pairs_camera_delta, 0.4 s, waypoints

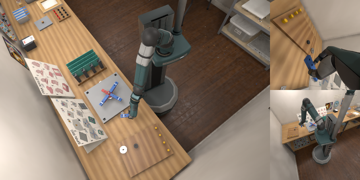R -42 184 1188, -43 41 80, 7 90 -42, 9, tips 15 30 124, 16 63 126, 7 45 63. Base. Camera 2100, -8 -42 -90

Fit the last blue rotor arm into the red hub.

position x=-103 y=-93 z=+52 rotation rx=+1.3 ry=+5.7 rz=+14.3 grip=-9 thumb thumb_x=+1 thumb_y=+17 thumb_z=-5 index index_x=+2 index_y=-17 index_z=-6 middle middle_x=+0 middle_y=+0 middle_z=+1 | base forward=+0 left=+0 turn_left=+0.0
